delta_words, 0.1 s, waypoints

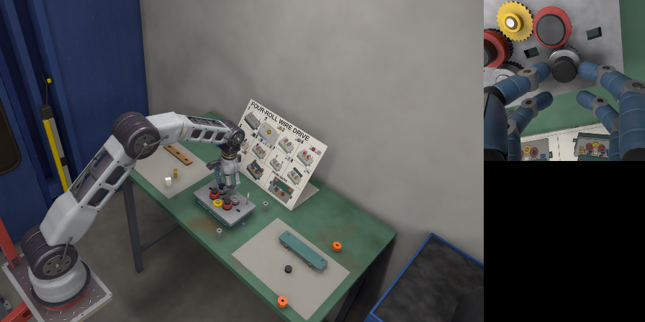R 32 1071 1102, 0 100 1, -51 -1 86, 28, tips 18 -22 147, 18 22 146, -18 21 146, -18 -22 146. Base. Camera 1156, 6 65 76, 100 -9 0

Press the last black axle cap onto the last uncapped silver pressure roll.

R right 2 up 21 near 3 open 9t500495500i500506500m500506500r500494500 B499500500
